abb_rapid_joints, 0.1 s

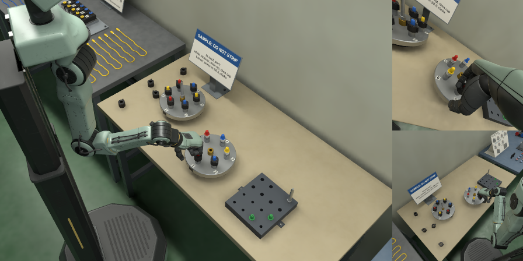R joints 35 -12 131 24 -90 -37, 418 -119 979, 0 0 -100, 99 14 0, 25, tips 19 23 148, 20 83 149, 8 52 89, -13 49 79. Torso joints 768. Base. Camera 41 -1093 2328, 25 60 -75, 92 -39 0
MoveAbsJ [35.1,-11.9,131.0,24.2,-90.4,-36.6], vmax, fine, tool0;
g_MoveTo 25.1;
Set_thumb [19.2,23.3,148.2];
Set_index [20.4,82.8,149.1];
Set_middle [7.5,52.1,89.0];
Set_ring [-13.3,48.7,79.5];
Set_torso [768.0];
Set_base [0.0,0.0,0.0];

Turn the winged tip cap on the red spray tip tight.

MoveAbsJ [34.4,-9.9,129.1,22.2,-88.5,-33.0], vmax, fine, tool0;
g_MoveTo 28.0;
Set_thumb [19.3,23.3,148.1];
Set_index [18.9,88.7,150.3];
Set_middle [7.4,52.7,88.8];
Set_ring [-13.3,48.7,79.6];
Set_base [0.0,0.0,0.1];
